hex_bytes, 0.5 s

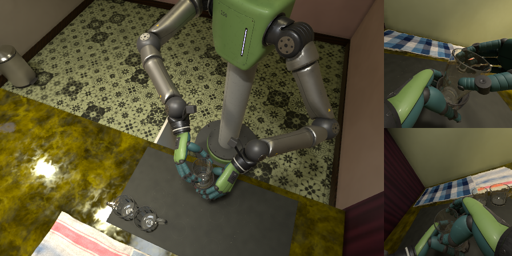R 8 711 279, 70 54 -47, -56 -1 -83, 57, tips 15 10 124, 21 81 125, 4 83 125, -13 82 122, -27 79 110. L 5 812 275, -77 62 17, 21 0 98, 72, tips 14 6 125, 21 -81 125, 4 -81 126, -12 -77 122, -27 -78 109. Camera 877, -3 85 53, 100 4 0

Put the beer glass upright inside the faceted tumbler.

6E57FC8B98008008008ED800800800800800800800800800800800800800800800800800800800800800666800800800800800800800800800800800800800800800
